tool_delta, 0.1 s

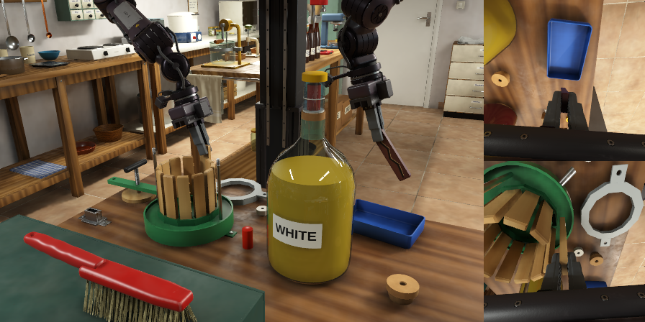R -101 341 986, 30 94 -16, 47 0 88, 9. L 292 282 881, 25 95 -18, 59 0 80, 9. Base. Camera 511, -1 36 93, 100 3 0

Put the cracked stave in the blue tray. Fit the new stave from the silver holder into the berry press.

R500500500500500500499 L500500500500500500499 B500500500
